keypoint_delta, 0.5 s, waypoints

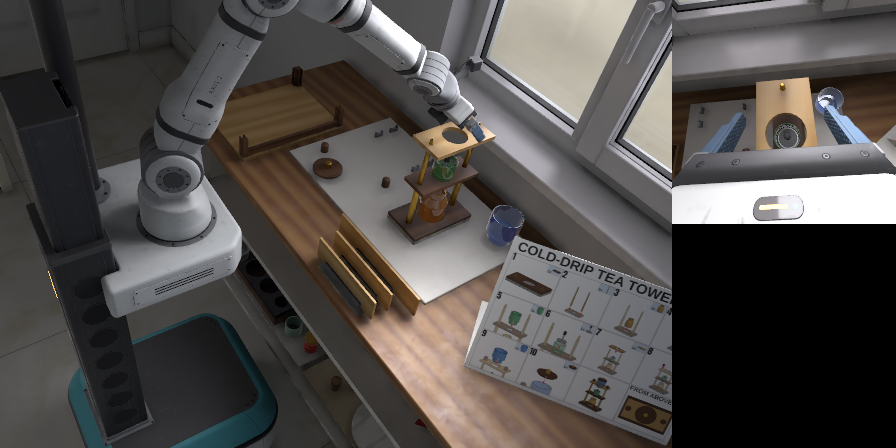R 378 808 1134, 56 74 38, 56 1 -83, 103. Base. Camera 1884, 8 71 69, 99 -11 0

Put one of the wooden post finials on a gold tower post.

R487470492 B500500500
